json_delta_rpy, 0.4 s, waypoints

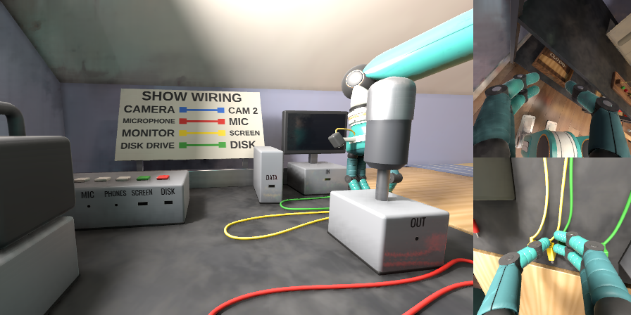R 463 -426 807, -22 2 -97, 97 -8 -23, 4, tips 0 -12 145, 12 11 146, -12 8 145. L 237 236 547, 68 -18 -72, 23 -87 44, 40, tips 0 29 145, 12 -28 146, -12 -28 146. Base. Camera 178 -32 937, 93 -35 -12, -35 -94 0

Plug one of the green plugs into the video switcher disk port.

{"right": {"position": {"x": -0.1, "y": -0.3, "z": -0.3}, "rotation": {"roll": -0.1, "pitch": -0.3, "yaw": 0.0}, "grip": 0.06, "thumb": {"thumb_x": 0.0, "thumb_y": -0.3, "thumb_z": 0.1}, "index": {"index_x": 0.0, "index_y": 0.4, "index_z": 0.1}, "middle": {"middle_x": 0.0, "middle_y": 6.6, "middle_z": 3.1}}, "left": {"position": {"x": 0.6, "y": -0.1, "z": 0.2}, "rotation": {"roll": 0.1, "pitch": 0.0, "yaw": -0.1}, "thumb": {"thumb_x": 0.0, "thumb_y": -0.1, "thumb_z": -0.5}, "index": {"index_x": 0.0, "index_y": 0.8, "index_z": 0.0}, "middle": {"middle_x": 0.0, "middle_y": 0.0, "middle_z": 0.4}}, "base": {"forward": -0.2, "left": -0.1, "turn_left": 0.0}}
